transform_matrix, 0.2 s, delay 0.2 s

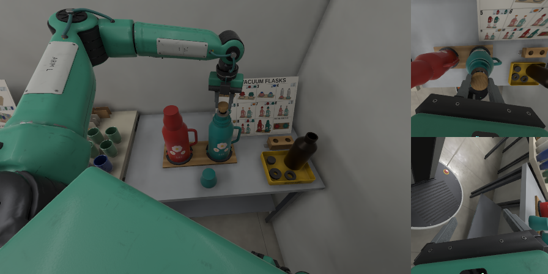R 218 -60 -6, -5 73 -68, 32 65 69, 110. L 609 208 312, 0 0 -100, 33 -94 0, 38. Base. Head 27 50. Camera 122 36 735, 57 29 -77, 45 -89 0
right matrix: -0.945 0.322 -0.047 0.218 0.186 0.653 0.734 -0.060 0.267 0.686 -0.677 -0.006; gripper: 0.110
left matrix: 0.945 0.327 -0.002 0.609 0.327 -0.945 0.005 0.208 0.000 -0.005 -1.000 0.312; gripper: 0.038
base: 0.000 0.000 0.000
head: 0.470 0.872

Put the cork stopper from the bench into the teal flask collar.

right matrix: -0.946 0.322 -0.046 0.218 0.186 0.652 0.735 -0.060 0.267 0.687 -0.676 -0.006
left matrix: 0.945 0.327 -0.002 0.610 0.327 -0.945 0.005 0.208 0.000 -0.005 -1.000 0.301; gripper: 0.028
